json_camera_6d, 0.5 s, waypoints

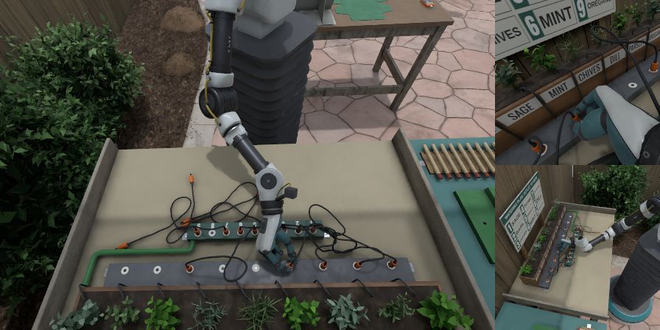R 109 260 666, 60 79 13, -71 60 -37, 2, tips 18 34 124, 16 57 125, 7 45 63, -10 43 56, -22 42 51. Base. Camera 758, -4 -56 -83
{"arm": {"position": [0.109, 0.260, 0.666], "rotation": [0.375, -0.128, -0.918, -0.711, 0.596, -0.373], "gripper": 0.002, "thumb": [0.018, 0.034, 0.124], "index": [0.016, 0.057, 0.125], "middle": [0.007, 0.045, 0.063], "ring": [-0.010, 0.043, 0.056], "little": [-0.022, 0.042, 0.051]}, "base": [0.000, 0.000, 0.000]}

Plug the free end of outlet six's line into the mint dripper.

{"arm": {"position": [0.108, 0.266, 0.679], "rotation": [0.376, -0.115, -0.919, -0.713, 0.597, -0.367], "gripper": 0.000, "thumb": [0.017, 0.061, 0.113], "index": [0.021, 0.031, 0.113], "middle": [0.007, 0.045, 0.063], "ring": [-0.010, 0.043, 0.055], "little": [-0.021, 0.041, 0.051]}, "base": [0.000, 0.000, -0.001]}
